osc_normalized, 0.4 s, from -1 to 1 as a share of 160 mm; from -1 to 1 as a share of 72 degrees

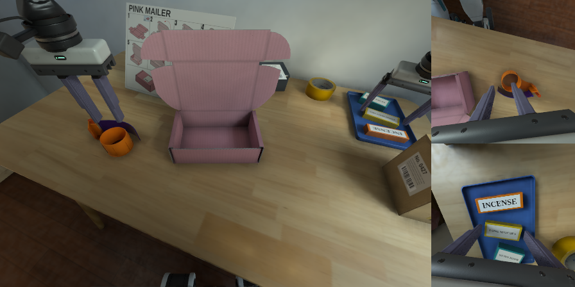R 605 -567 38, 17 -13 -98, 59 81 0, 112. L 476 265 137, 0 0 -100, 0 100 0, 44. Base. Head 0 50. Camera 147 0 424, 64 0 -77, 0 -100 0

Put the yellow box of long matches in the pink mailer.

[-0.003, 0.003, -0.075, 0.000, 0.000, 0.000, -0.70, 0.000, 0.000, 0.000, 0.000, 0.000, 0.000, 0.31, 0.000, 0.000, 0.000, 0.000, 0.000]
